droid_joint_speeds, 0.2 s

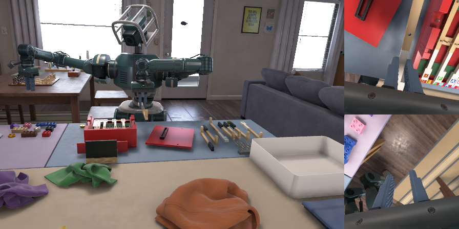R joints 81 116 -65 107 -81 104 19, 217 -569 177, -1 0 -100, -43 -90 0, 28. L joints 107 31 -93 122 -75 88 104, 333 75 144, 1 1 -100, 23 -97 -1, 12. Torso joints 265. Base. Camera 1622 259 507, -95 -2 -30, -4 100 4

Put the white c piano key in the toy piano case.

[0.00, 0.00, 0.01, 0.00, 0.00, 0.01, 0.00, 0.74, -0.03, -0.74, -0.02, -0.49, -0.02, -0.10, 0.23, 1.00, -0.003, 0.000, 0.000, 0.00]
